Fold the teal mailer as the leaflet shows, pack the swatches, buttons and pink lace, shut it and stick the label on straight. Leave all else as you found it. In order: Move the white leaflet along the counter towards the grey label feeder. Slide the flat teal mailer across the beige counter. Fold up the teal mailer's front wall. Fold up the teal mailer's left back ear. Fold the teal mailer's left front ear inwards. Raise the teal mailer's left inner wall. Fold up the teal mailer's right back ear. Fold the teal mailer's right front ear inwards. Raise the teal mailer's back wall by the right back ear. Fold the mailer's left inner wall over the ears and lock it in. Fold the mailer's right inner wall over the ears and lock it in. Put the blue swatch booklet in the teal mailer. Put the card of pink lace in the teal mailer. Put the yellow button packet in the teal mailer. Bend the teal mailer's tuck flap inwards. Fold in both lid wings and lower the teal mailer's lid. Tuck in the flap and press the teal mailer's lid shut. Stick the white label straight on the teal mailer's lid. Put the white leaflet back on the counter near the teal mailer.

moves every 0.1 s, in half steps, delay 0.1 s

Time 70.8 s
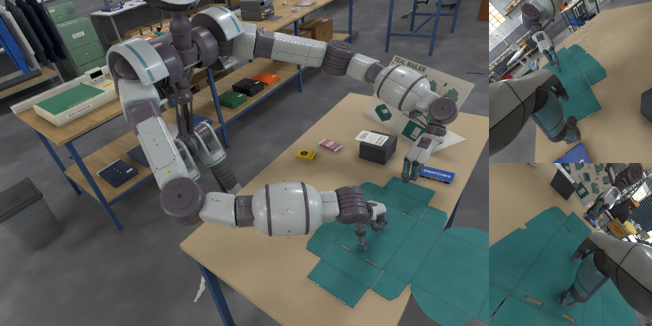C536 R567711415513598487571500570058t521505653i522612655m508555593e434642407 L621706473497600496569505572027t525475633i525409635m509445593e575622571

R500526504i500500499 L501534503
R500530504502498501500 L501542503
L503538499
Rt503505501 L505536496
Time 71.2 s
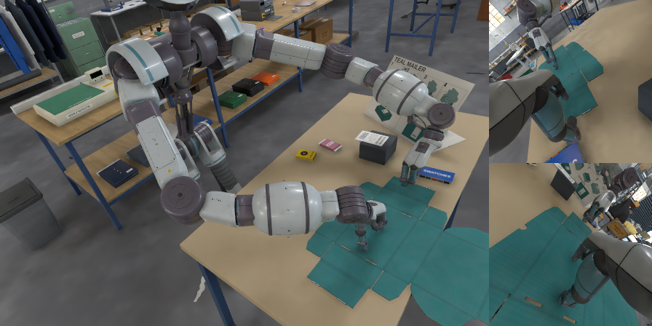C536 R568711416512598487571500570058t519504653i520610654m508555593e435642408 L620712474496600496569505572027t525475633i525409635m509445593e574624569

Rt503505501 L503534495
L502520496t499500500
Rt504505501i502502501 L503512499i500500501
hold
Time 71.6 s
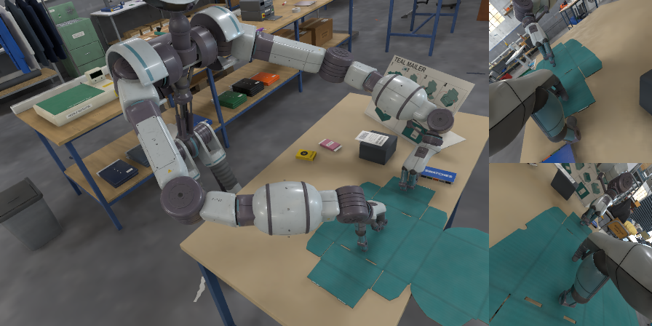C536 R567711416512598487571501570058t519504653i520611654m508555593e435642408 L620716474496600496569506572027t525474633i525409634m509445593e572627567

Rt505505501i503502501 Li500500502
hold
Rt505504501i503503500 L499510493
Rt505504501i503503500 L493508487
Rt506504501 L489506483
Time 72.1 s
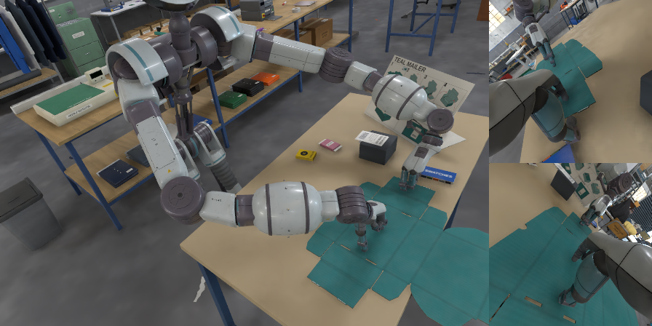C536 R567711415512598487571500570058t520505653i520611655m508555593e435642408 L620716474496600496569506572026t524474633i525411634m509445593e572627566

L485504481i499497503
Ri504504500 L489498483i499496503
Ri503504500 L492494485t500499500i499496502
L492486485e507486504
